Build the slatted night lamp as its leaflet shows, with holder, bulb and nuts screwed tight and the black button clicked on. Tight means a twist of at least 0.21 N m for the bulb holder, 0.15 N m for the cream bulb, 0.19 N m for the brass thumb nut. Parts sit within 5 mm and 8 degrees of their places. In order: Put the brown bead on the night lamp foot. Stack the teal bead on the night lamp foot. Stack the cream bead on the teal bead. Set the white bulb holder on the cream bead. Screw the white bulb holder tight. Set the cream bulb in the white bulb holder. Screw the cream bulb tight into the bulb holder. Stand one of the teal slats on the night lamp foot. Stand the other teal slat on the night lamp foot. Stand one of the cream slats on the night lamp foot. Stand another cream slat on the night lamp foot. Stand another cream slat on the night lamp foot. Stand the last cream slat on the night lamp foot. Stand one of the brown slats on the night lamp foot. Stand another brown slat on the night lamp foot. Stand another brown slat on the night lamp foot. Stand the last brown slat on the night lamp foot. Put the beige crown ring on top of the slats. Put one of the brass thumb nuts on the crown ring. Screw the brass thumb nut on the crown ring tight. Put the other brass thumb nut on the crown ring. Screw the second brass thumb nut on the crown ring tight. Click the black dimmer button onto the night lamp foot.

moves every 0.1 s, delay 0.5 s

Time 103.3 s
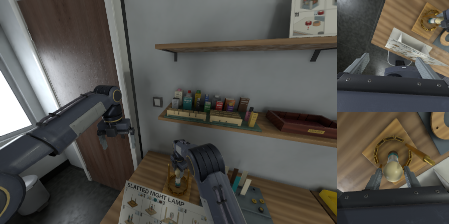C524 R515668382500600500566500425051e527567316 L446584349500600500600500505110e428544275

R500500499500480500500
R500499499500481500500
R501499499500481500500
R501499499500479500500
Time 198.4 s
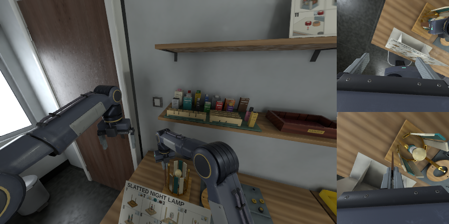C524 R495647376500600500597500526004e530562312 L446584349500600500600500505110e428544275

R500499499
hold
R503500500
R505501500
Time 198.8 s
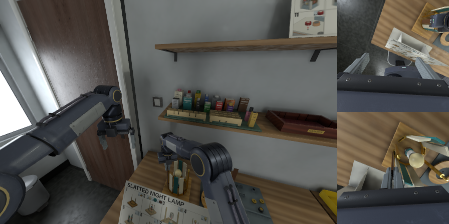C524 R498654378500600500598500521004e530564313 L446584349500600500600500505110e428544275

R506502500
R504503500
R502503499
R501504499
R500505499
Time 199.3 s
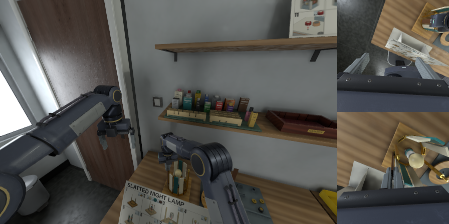C524 R499655378500600500598500521004e530564314 L446584349500600500600500505110e428544275

R500505499
R501505499
R501505499
R501505499
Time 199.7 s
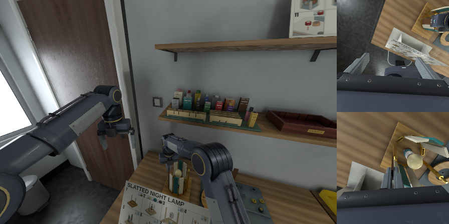C524 R499656379500600500598500521004e530565314 L446584349500600500600500505110e428544275

R500504499
R500504499
R500505499
R501504499
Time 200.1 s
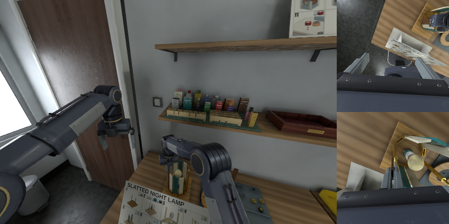C524 R499659379500600500598500521004e530565315 L446584349500600500600500505110e428544275

R501502499
hold
hold
hold
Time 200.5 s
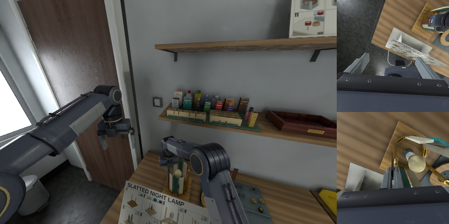C524 R499661379500600500598500521004e529566316 L446584349500600500600500505110e428544275

hold
hold
R501499499
hold
hold
R501499499500500500514
R501499499500500500513
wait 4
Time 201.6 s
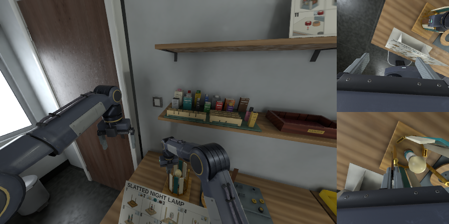C524 R500662379500600500598500521004e530566316 L446584349500600500600500505110e428544275

R500497499
R501485499501499500500
R504473500501498500507
R514470501500496500500
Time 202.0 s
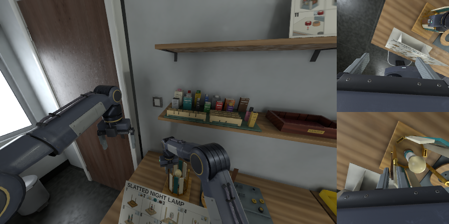C524 R500662379500600500598500521017e530566316 L446584349500600500600500505110e428544275

R525476503499493500500
R538487507500491500500
R548496509500489500500
R552504510500488500500
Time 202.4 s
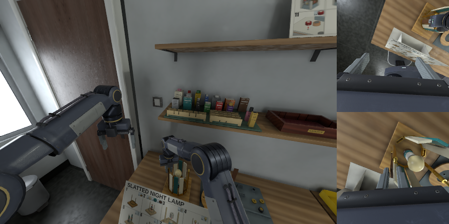C524 R501654379500600501597500523017e531564314 L446584349500600500600500505110e428544275

R554509512500487500500
R553512513500484500500
R550513511500483500500
R546513509500482499500
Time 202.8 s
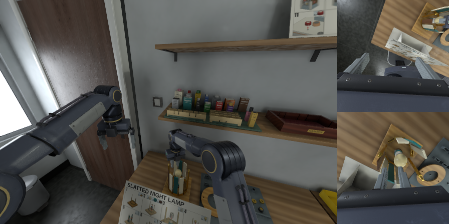C524 R514650382500600500594500534024e540561313 L446584349500600500600500505110e428544275

R543512510501482499500
R541511516501481500500
R542510522500482500500
R540507529500484500500
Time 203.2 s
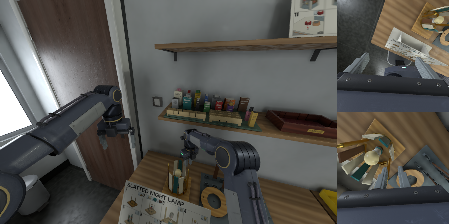C524 R536655387499600500584501554024e552564317 L446584349500600500600500505110e428544275

R540502533500486500500
R537497527501487500500
R536494515501487500500
R535491497501487500500
